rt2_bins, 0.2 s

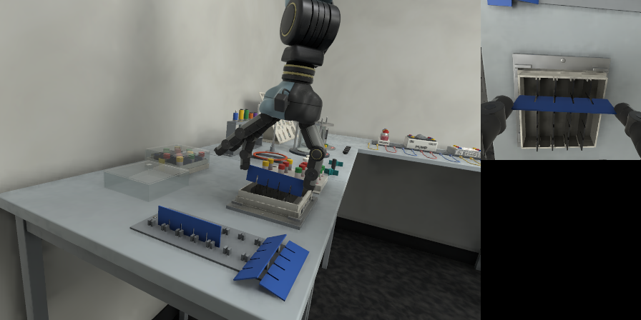R 507 89 95, 8 0 -100, 100 1 8, 120, tips 0 -69 179, 30 126 155, 0 74 180, -30 126 155. Camera 352 608 235, 41 -88 -23, -89 -44 9

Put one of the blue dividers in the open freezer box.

0 128 128 124 128 128 128 79 128 128 128 128 128 128 128 128 128 128 128 128
